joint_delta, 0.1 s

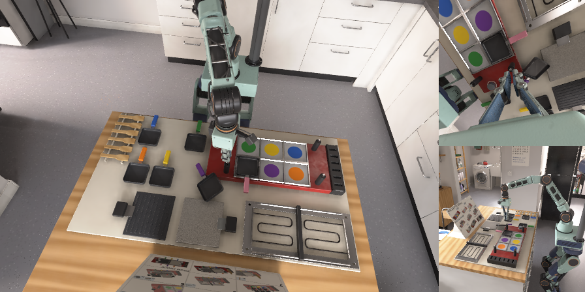R joints 15 34 32 77 -13 77 -65, 564 69 163, -8 6 -100, 99 -15 -8, 7. Torso joints 353. Base. Camera 1036 79 892, -57 -5 -82, -13 99 4

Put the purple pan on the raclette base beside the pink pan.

R550531482490571505553501 B500500500
